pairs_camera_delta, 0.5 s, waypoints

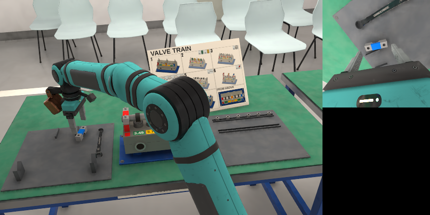R -323 64 1163, 4 85 53, -13 53 -84, 84. Camera 1500, -5 -85 -53

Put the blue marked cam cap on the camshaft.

position x=+2 y=+28 z=+18
